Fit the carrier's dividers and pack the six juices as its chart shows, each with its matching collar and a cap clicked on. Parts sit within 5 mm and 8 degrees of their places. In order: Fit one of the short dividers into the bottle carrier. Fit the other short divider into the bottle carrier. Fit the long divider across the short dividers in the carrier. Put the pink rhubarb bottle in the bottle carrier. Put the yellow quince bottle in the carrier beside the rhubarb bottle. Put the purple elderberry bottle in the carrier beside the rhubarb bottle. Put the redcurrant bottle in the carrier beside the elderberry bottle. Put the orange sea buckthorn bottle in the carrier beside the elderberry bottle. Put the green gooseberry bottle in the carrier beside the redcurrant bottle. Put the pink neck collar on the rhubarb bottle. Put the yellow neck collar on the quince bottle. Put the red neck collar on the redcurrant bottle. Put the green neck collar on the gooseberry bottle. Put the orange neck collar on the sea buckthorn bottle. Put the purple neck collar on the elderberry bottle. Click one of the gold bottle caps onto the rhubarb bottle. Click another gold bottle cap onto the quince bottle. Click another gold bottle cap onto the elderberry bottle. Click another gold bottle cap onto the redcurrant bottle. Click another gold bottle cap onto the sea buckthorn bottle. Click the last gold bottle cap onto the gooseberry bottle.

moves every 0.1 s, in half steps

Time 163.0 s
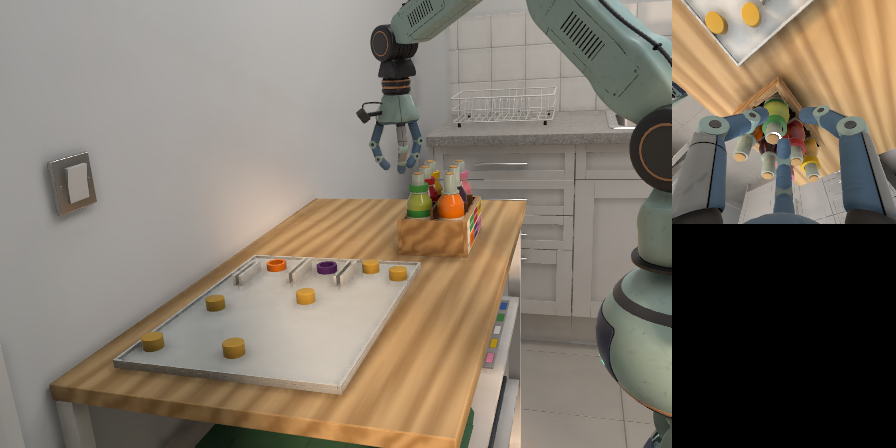C516 R526571597499600503493497600043t500471647i525515646m475515646e576480529

R403540483504522506500t500501500i500499500m500500501
R406544482504524506500t500503500i498499500m502499500
R404546482503524508500
R403548483502524510500
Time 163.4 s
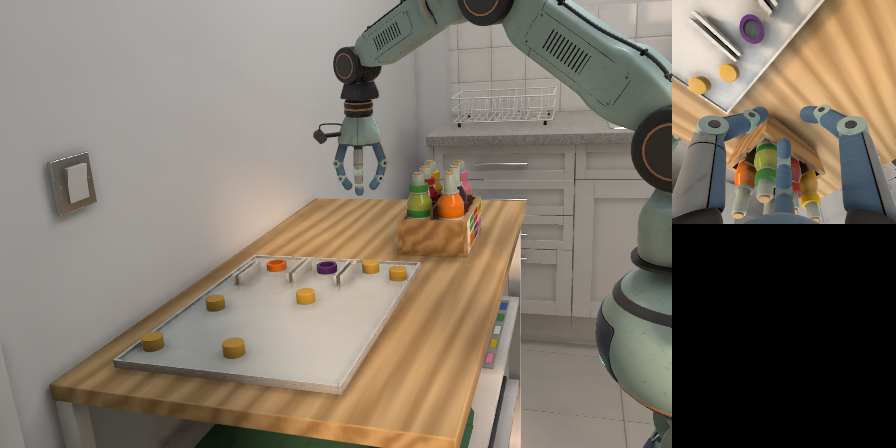C516 R505581593495600505511495599043t500471647i525515647m474515647e565490530

R405548484502524510500
R405548484503526508500
R406546482503524508500
R408548483503522508500
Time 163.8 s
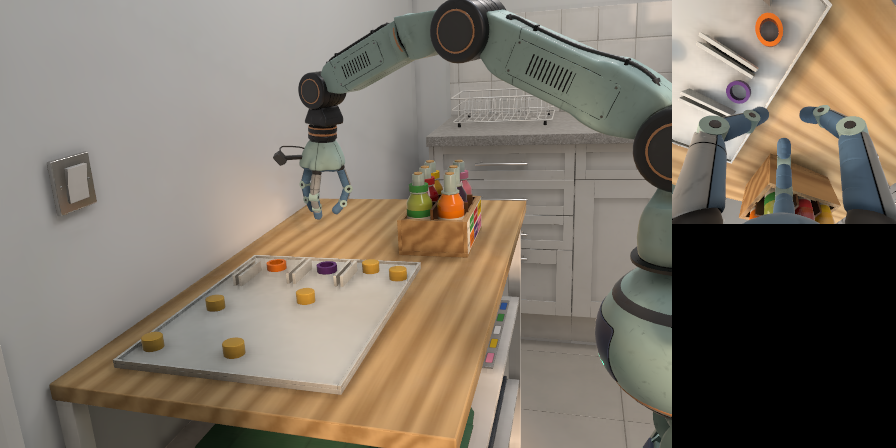C516 R484591589491599508530495595042t500471647i525515647m475515647e554505531

R407552485503520508500
R415554487501518507500
R430552488501514507500
R461544494500508504500
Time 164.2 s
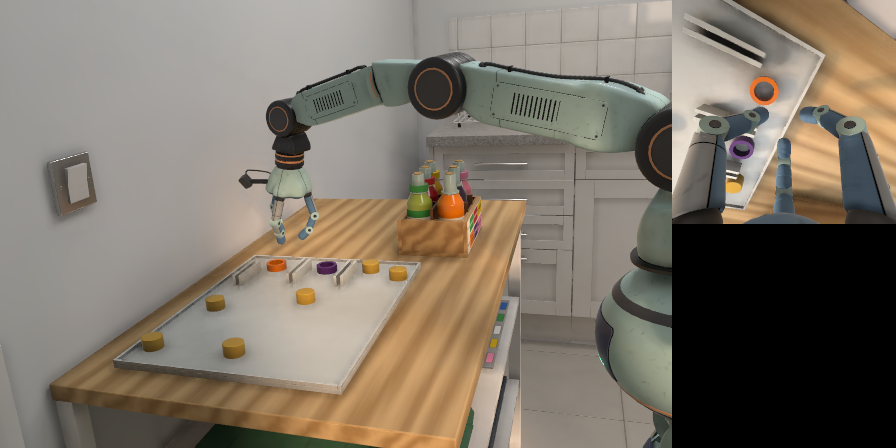C516 R466602586487599510543496590042t500471647i525515647m475515647e544527530

R487532498
R497518501501500503500
hold
hold
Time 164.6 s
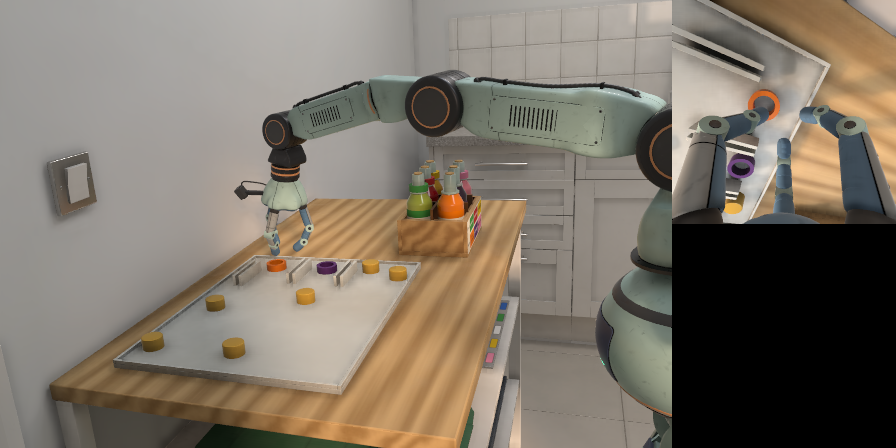C516 R464607586486598510544497590042t500471647i525515647m475515647e543531530

R500516500
R502532501
R513534495496500496500
R523526489494500490500
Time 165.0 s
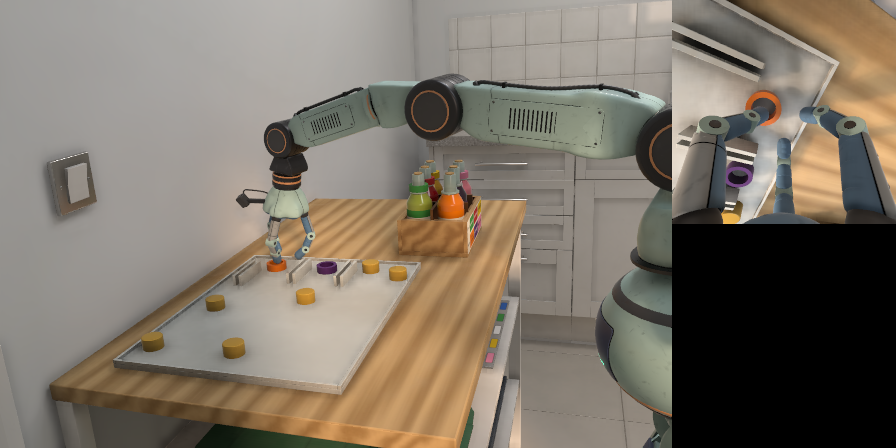C516 R465612585487599509544497590042t500471647i525515647m475515647e543533531

R527516486493500488500
R524506487493500488500t500494500i505502500m496503500
R514488494495498493500i505503500m494503500
R503474495499492497500
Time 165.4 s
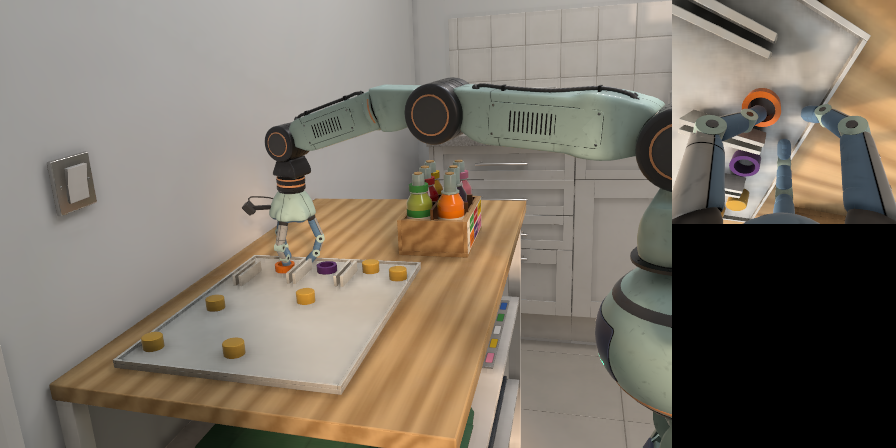C516 R470613583495600504543498590049t500467647i528516647m472516647e543534531

R495474491500480500500t500498500
R491482487502470501500
R487486485503464499500i501500500
R487486485503462499500
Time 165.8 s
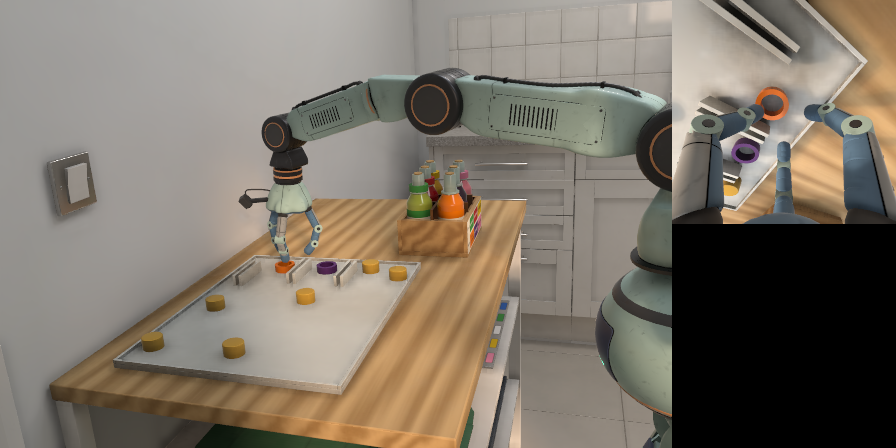C516 R468608580494600505524497597054t500465647i530518647m469518647e543531529

R489490486503466499500
R490490488503470499500
R492494489501478498500
R493498492500486500500
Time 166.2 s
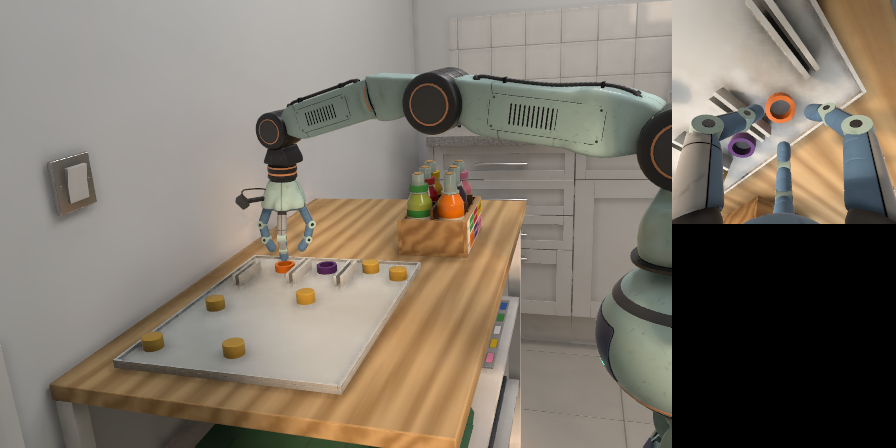C516 R466606578494600505502495600054t500465647i530517647m469518647e542531528

R496500496
R499500497500498500500
R500500500
hold
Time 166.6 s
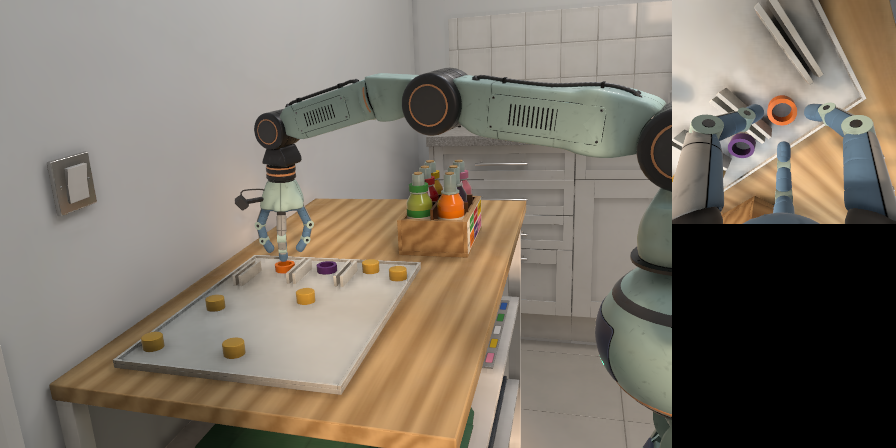C516 R465606577494600505499495600054t500465647i530517647m469518647e542531527

hold
hold
R499508497
R497518496
R496526498
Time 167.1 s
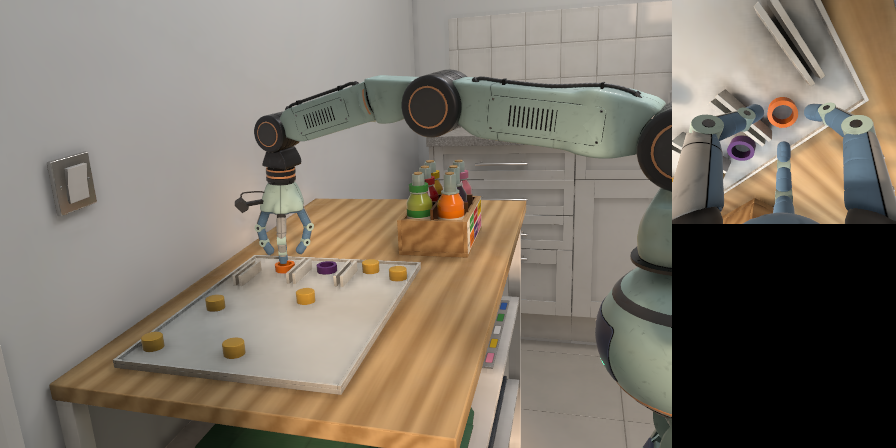C516 R465608576494600505499495600054t500465647i530517647m469518647e541532527

R497530501t500505500i495497500m505498500
R500526500
R500518500t500505500i495497500m505497500
R500508500t500505500i495497500m504497500
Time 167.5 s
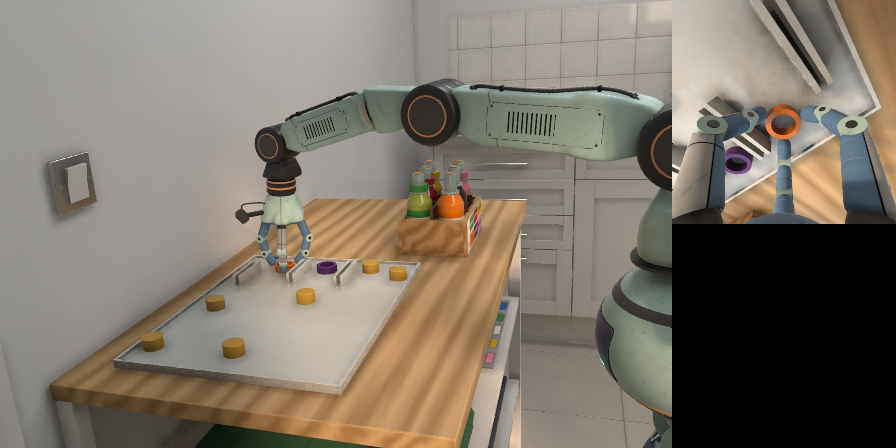C516 R465613576494600505499495600045t500470647i526515647m474516647e541535528

Rt500505500i495497500m504497500
Rt500505500i495497500m505497500
Rt500501499i498499499m501499499
Rt500505498i493496497m506496497
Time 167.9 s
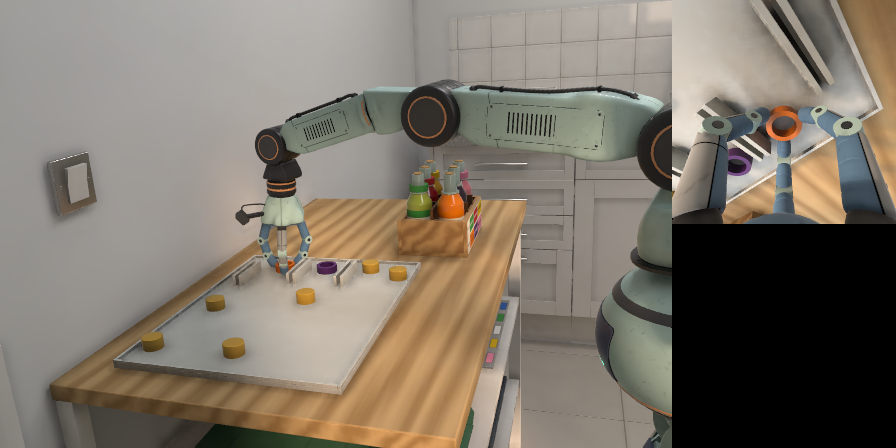C516 R465614576494600505499495600039t500473647i523514647m476514647e541535528

Rt500509496i488493494m512493495
R500498500t500512495i485491493m515492494
R500488500
R503474499t500511496i486492494
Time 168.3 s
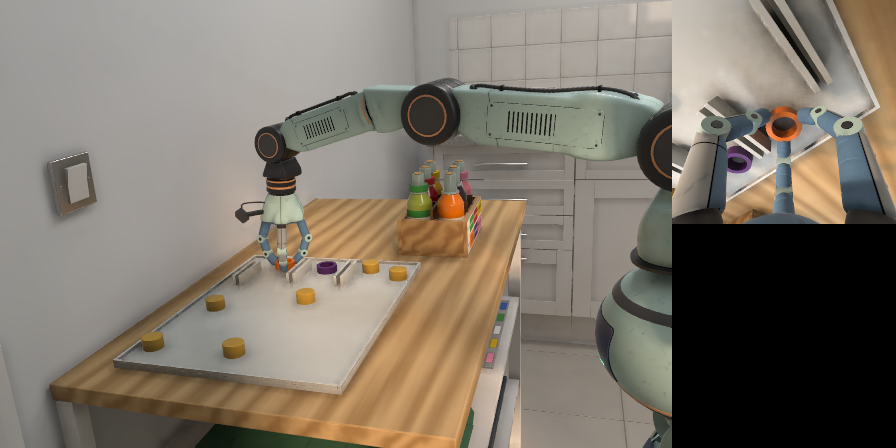C516 R465612577494600505499495600037t500474646i522513646m477513646e541535528

R521452497500502500500
R546436496500504500500
R572434495500506500500
R589444493500506500500
